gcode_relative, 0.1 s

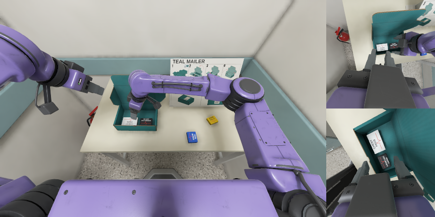R 434 135 145, 7 27 -96, 97 -24 0, 73. L 407 247 322, 46 -15 -88, -31 -95 1, 28. Base. Head 0 55. Camera 122 1 609, 57 0 -82, 0 -100 0

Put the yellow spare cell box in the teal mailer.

T1 G91 G1 X-1.1 Y-28.5 Z2.1 A-0.2 B0.1 C-3.4 S73.0
